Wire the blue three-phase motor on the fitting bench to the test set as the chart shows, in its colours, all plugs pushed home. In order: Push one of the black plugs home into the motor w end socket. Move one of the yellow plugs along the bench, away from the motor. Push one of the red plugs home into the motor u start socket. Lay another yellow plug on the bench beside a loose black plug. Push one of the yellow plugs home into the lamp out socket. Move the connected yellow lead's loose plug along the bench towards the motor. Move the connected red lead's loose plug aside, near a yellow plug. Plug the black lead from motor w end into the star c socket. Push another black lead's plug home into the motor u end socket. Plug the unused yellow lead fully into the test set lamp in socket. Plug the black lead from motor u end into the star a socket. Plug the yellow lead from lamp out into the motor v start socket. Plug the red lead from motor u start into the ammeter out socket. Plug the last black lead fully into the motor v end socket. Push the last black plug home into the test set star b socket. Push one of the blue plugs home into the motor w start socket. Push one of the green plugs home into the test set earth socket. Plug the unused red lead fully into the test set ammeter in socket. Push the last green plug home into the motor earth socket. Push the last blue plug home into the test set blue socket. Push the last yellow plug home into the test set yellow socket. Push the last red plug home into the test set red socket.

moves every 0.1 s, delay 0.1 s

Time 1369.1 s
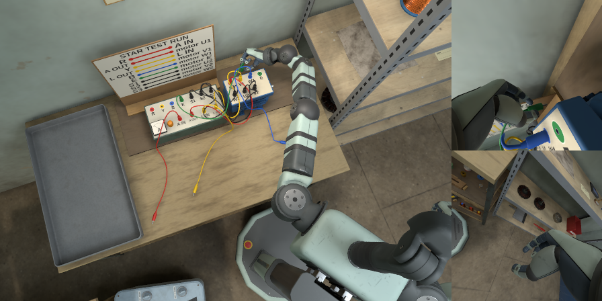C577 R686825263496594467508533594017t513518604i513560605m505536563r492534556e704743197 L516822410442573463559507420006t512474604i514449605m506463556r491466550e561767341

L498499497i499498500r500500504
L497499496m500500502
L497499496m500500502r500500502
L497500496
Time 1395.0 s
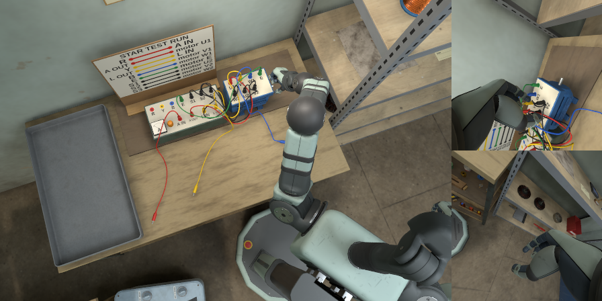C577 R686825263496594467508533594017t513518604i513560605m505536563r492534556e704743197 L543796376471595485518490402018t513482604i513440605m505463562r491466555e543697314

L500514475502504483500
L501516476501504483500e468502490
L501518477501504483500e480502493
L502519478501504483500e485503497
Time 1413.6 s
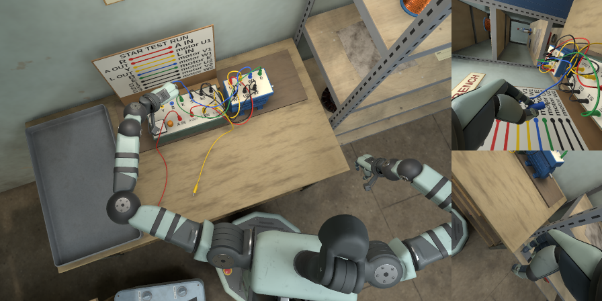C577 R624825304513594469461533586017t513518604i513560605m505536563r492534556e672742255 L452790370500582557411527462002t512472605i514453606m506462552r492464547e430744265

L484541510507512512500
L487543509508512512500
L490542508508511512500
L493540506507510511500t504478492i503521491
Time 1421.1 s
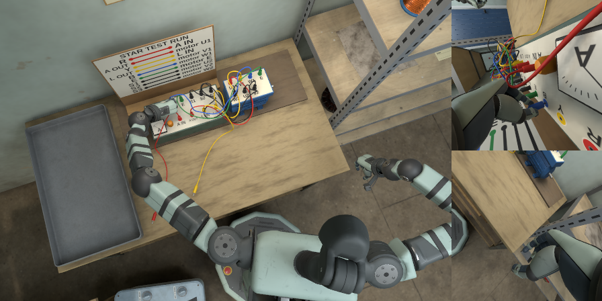C577 R624825304513594469461533586017t513518604i513560605m505536563r492534556e672742255 L444831376496569572400500494001t512471605i513452607m506462552r492464547e440762285

L500500498t503479492i505523490m500500501r500500501
L500498498t502489496i502512495m500501504r500501504
L500495499t501501499i500498498m500501507r500502506
L501491501t500505499i499493499m500501508r500501505
L501490501t499505499i499493499r500501505
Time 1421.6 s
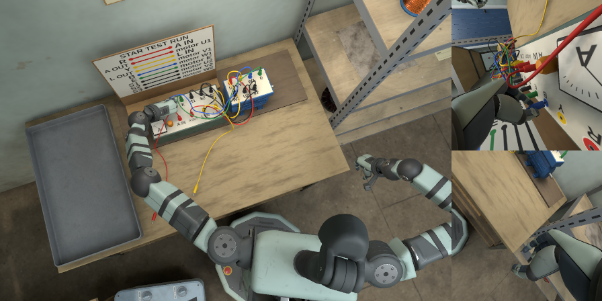C577 R624825304513594469461533586017t513518604i513560605m505536563r492534556e672742255 L443831376496570572400500494004t513473605i513450606m506463558r492466551e440761285

L501492500i499494499m500501503
Lt500502500i500498500m500500502
Lr500500501
L501499499t500498500
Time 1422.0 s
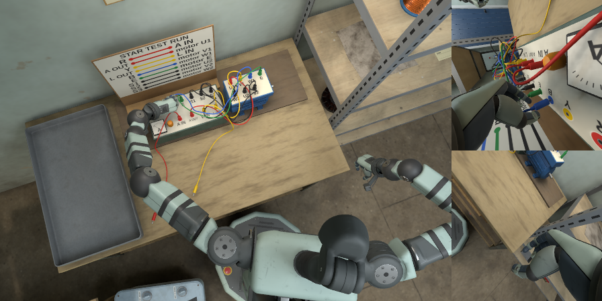C577 R624825304513594469461533586017t513518604i513560605m505536563r492534556e672742255 L444828377496569572400500494010t512477604i513444605m506464562r492466555e440759285

Lt500495500i500503500
Li500505500
Lt500496500i500505500
Lt500496500i501505500
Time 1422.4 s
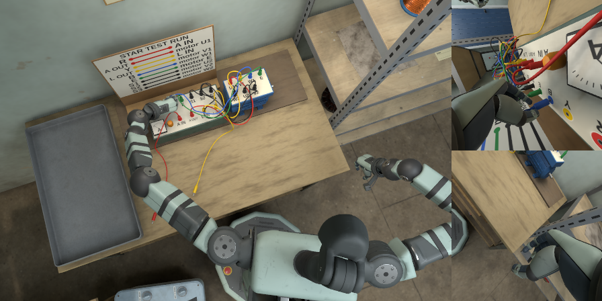C577 R624825304513594469461533586017t513518604i513560605m505536563r492534556e672742255 L444828377496569572400500494005t513473604i513448605m506463563r492466555e440759285

Lt500496500i501505500
Lt500496500i501505500
Lt500496500i500505500
Lt500497499i500504499
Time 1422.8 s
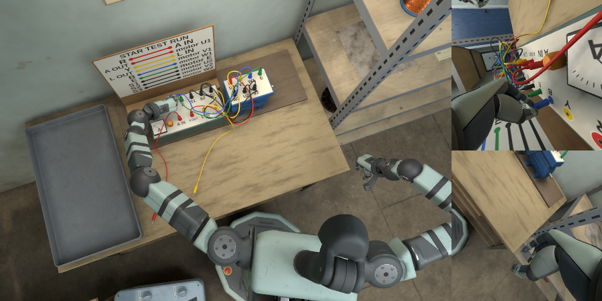C577 R624825304513594469461533586017t513518604i513560605m505536563r492534556e672742255 L444828377496569572400500494000t513469605i514452606m506463563r492466555e440759285

Lt501492498i501509497m500500498r500500499
Lt501491497i502509497m500500497r500500497
hold
Lt500493498i501507498m500500497
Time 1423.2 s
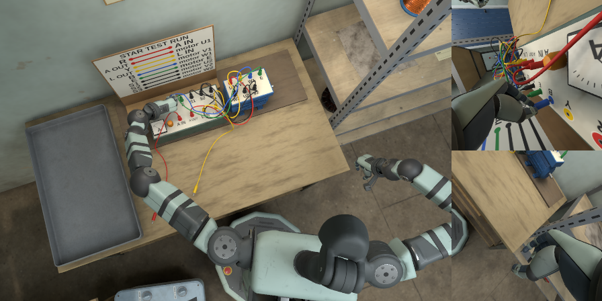C577 R624825304513594469461533586017t513518604i513560605m505536563r492534556e672742255 L444828377496569572400500494000t513468604i514455606m506463561r492466554e440759285

Lm500500497r500500498
Lt501494498i501507497r500500498
Li501506498m500500497r500500498
Lr500499498
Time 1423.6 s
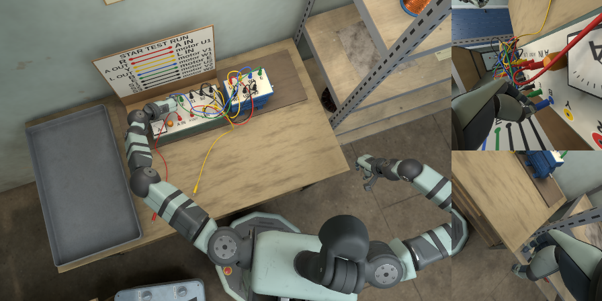C577 R624825304513594469461533586017t513518604i513560605m505536563r492534556e672742255 L444828376496569572400500494000t513465604i514458605m506463557r492466551e440759285

hold
Li501505498
Lt500499499i500501499m500500502r500500501
Lt500505500i499493500m500500505r500501504
Lt500509501i499489501m500500506r500501506
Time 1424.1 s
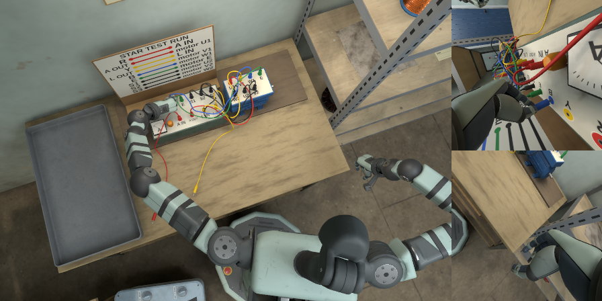C577 R624825304513594469461533586017t513518604i513560605m505536563r492534556e672742255 L444828377496569572400500494000t513466604i514457605m506463557r492465550e440759285

Lt500510501i499488501m500500505
Lt500506501m500500502
Li499498500m500500501
hold
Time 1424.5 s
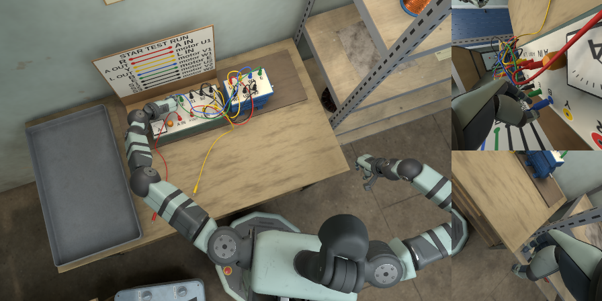C577 R624825304513594469461533586017t513518604i513560605m505536563r492534556e672742255 L444828377496569572400500494008t513475605i513446606m506464562r492466555e440759285

L501498499
L501498501
L501499502t500496500i501503500
L500499501t500493500i501506500
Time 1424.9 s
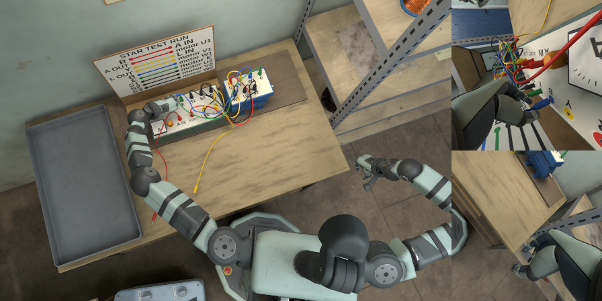C577 R624825304513594469461533586017t513518604i513560605m505536563r492534556e672742255 L444828377496569572400500494008t513476605i513446606m506464562r492466556e440759285

Li501506500
L501499499t500494500i501506500
Lt500494500i501506500
Lt500498499i500504499
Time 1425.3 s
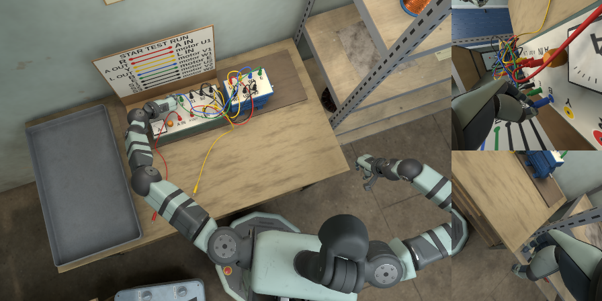C577 R624825304513594469461533586017t513518604i513560605m505536563r492534556e672742255 L443828378496569572400500494000t513469605i514452606m506464562r492466556e441760285

Lt501492497i501508497m500500499r500500499
Lt501486495i502514495m500500497r500500497
Lt501486496i502510496
Lt500488497i501508497m500500497
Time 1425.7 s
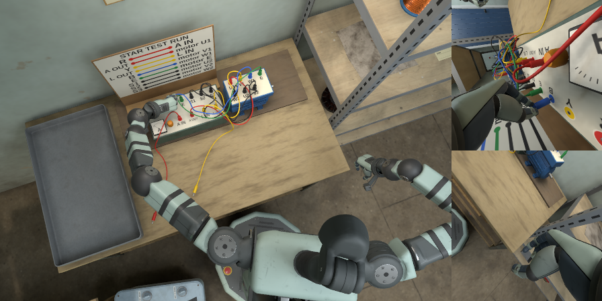C577 R624825304513594469461533586017t513518604i513560605m505536563r492534556e672742255 L444828378496569572400500494000t513470605i514456606m506464560r492466554e441760286

Lt501487496m500500497r500500498
Lt501485496i501510497r500500498
Lt501487496i501507497m500500497r500500498
Lr500500498
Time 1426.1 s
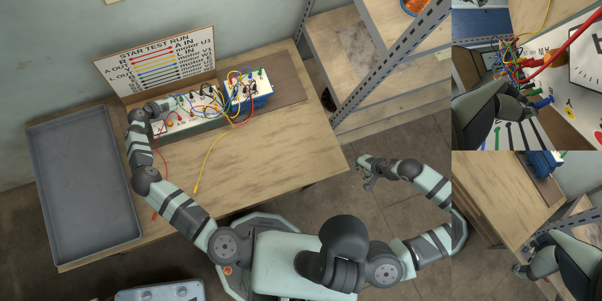C577 R624825304513594469461533586017t513518604i513560605m505536563r492534556e672742255 L444828378496569572400500494000t512469606i514456606m506464557r492466551e441760286

Li502510497m500499498r500499498
Lt501489497
L501499498
L501500496r500499499
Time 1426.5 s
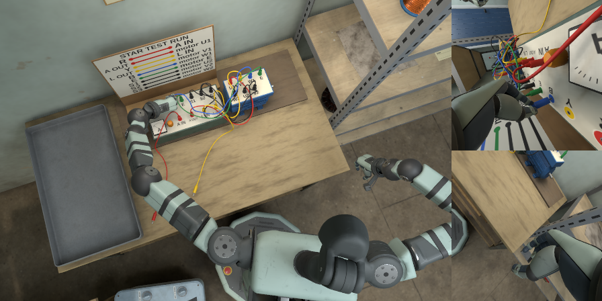C577 R624825304513594469461533586017t513518604i513560605m505536563r492534556e672742255 L444828378496569572400500494000t512468605i514454606m506463555r492465549e441760286

L500502495
L499504496t501487496i501512496
L499507498t502486495i502513495m500500499
L499509499t502484495i502515495r500500499
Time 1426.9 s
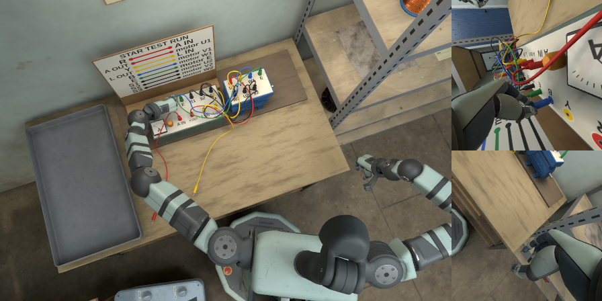C577 R625825304513594469461533586017t513518604i513560605m505536563r492534556e672742255 L444829377496569573400500494000t511468605i513454606m506463555r492464548e440760285

L498511498t503483494i503516494
L498511498t503482494i503518493m500500499
L497511498t504482493i504520492
L496512497
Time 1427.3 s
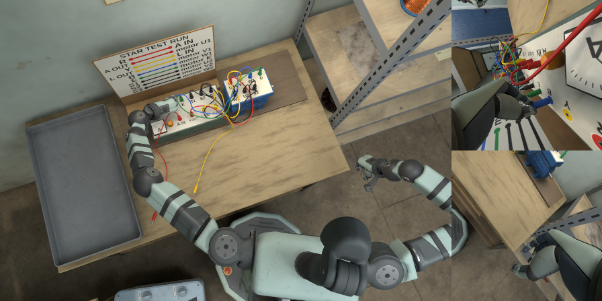C577 R625825303513594470461533586017t513518604i513560605m505536563r492534556e672742255 L444829377496568574400500494000t511466605i515453607m506463553r492464547e441762286

hold
Lr500499499
hold
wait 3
L495511496
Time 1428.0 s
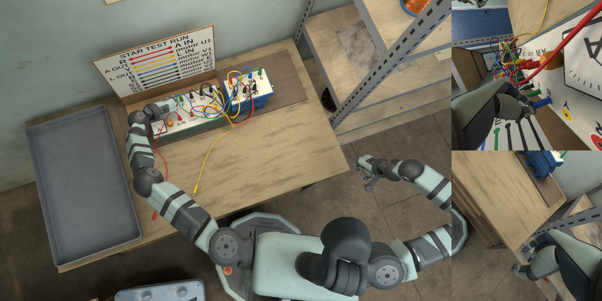C577 R625825303513594470461533586017t513518604i513560605m505536563r492534556e672742255 L444829377496568574400501494000t510466605i513452607m506463553r492463547e441763286

L494511495
L494511495
L494509497
L495507496
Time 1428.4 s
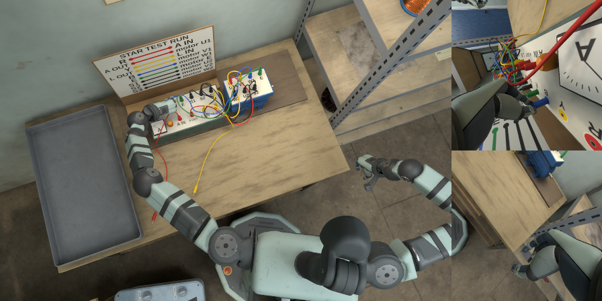C577 R625825304513594469461533586017t513518604i513560605m505536563r492534556e672742255 L443830377496568573400501495000t511466605i513452607m506463553r492463547e441763285

hold
hold
L497508497
hold
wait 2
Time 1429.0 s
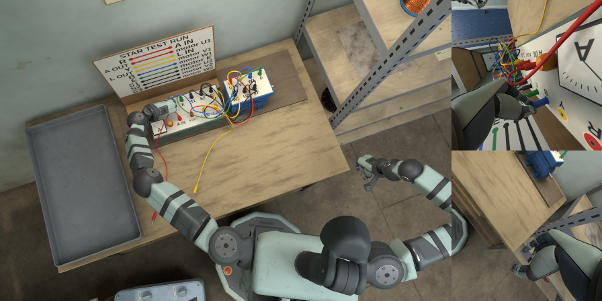C577 R625825304513594470461533586017t513518604i513560605m505536563r492534556e672742255 L443830376496568573400501494000t511465605i513452607m506463553r492463547e441763285

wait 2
L499502498
L500497498t503484494i504520492
L500497499t503490496i503514495m500500502r500501502
Lt502502499i501501498m500500505r500501504
